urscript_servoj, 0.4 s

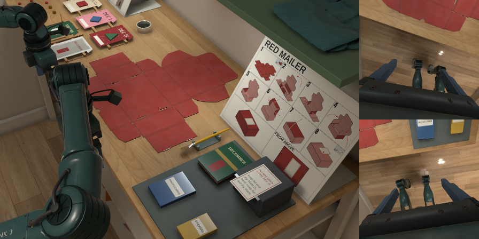R joints 124 35 -95 102 -60 98 -112, 398 -122 232, 0 0 -100, 0 -100 0, 110. L joints 121 46 -101 99 113 -98 53, 442 215 200, 0 0 -100, 0 -100 0, 110. Torso joints 266. Base. Camera 176 -798 965, 43 59 -68, 81 -58 0
servoj([2.1605, 0.6062, -1.6594, 1.7779, -1.0443, 1.7137, -1.9531]) # right
rq_move(0) # right
servoj([2.1176, 0.8047, -1.7643, 1.7310, 1.9739, -1.7142, 0.9188]) # left
rq_move(0) # left
set_torso([0.266])
set_base([0.000, 0.000, 0.0000])

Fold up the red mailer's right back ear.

servoj([2.1598, 0.6054, -1.6599, 1.7764, -1.0447, 1.7139, -1.9540]) # right
servoj([2.1167, 0.8041, -1.7646, 1.7296, 1.9737, -1.7139, 0.9178]) # left
set_base([0.052, 0.066, -0.0139])
